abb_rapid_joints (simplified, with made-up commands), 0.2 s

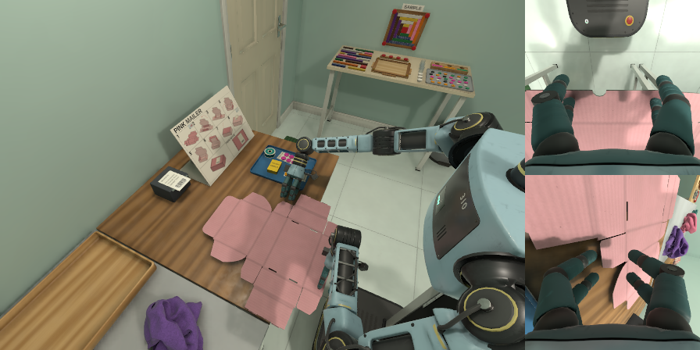R joints 41 31 -46 47 102 -73 -100, 532 -191 805, 1 74 -67, 2 67 74, 40, tips 19 -28 131, 19 29 131, -19 29 131, -19 -29 131. L joints 34 24 -84 107 36 -87 -10, 283 25 766, 0 0 -100, 2 100 0, 112, tips 18 66 131, 19 -66 131, -19 -66 131, -19 66 131. Torso joints 753. Base. Camera 343 461 1636, 29 -62 -72, -90 -43 0
T_ROB_R: MoveAbsJ [40.8,31.1,-46.2,46.8,101.7,-72.7,-99.5], v10, fine, tool0;
T_ROB_R: g_MoveTo 40.5;
T_ROB_R: Set_thumb [18.5,-28.1,131.1];
T_ROB_R: Set_index [18.6,28.5,130.8];
T_ROB_R: Set_middle [-18.6,28.5,130.8];
T_ROB_R: Set_ring [-18.6,-28.6,130.8];
T_ROB_L: MoveAbsJ [33.8,24.0,-84.1,106.7,35.7,-87.0,-9.9], v10, fine, tool0;
T_ROB_L: g_MoveTo 111.7;
T_ROB_L: Set_thumb [18.5,66.4,131.0];
T_ROB_L: Set_index [18.6,-65.8,130.9];
T_ROB_L: Set_middle [-18.6,-65.7,130.9];
T_ROB_L: Set_ring [-18.6,66.0,130.8];
Set_torso [753.3];
Set_base [0.0,0.0,0.0];

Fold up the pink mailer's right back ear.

T_ROB_R: MoveAbsJ [41.0,30.2,-46.3,45.3,101.5,-72.5,-100.3], v30, fine, tool0;
T_ROB_R: g_MoveTo 40.6;
T_ROB_R: Set_thumb [18.6,-28.3,130.7];
T_ROB_R: Set_index [18.6,28.6,130.8];
T_ROB_R: Set_middle [-18.6,28.6,130.8];
T_ROB_L: MoveAbsJ [33.1,23.6,-84.7,104.3,35.0,-85.0,-10.5], v50, fine, tool0;
T_ROB_L: Set_thumb [18.5,65.8,130.5];
T_ROB_L: Set_index [18.6,-66.1,130.8];
T_ROB_L: Set_middle [-18.6,-65.9,130.8];
Set_base [0.0,0.1,0.0];
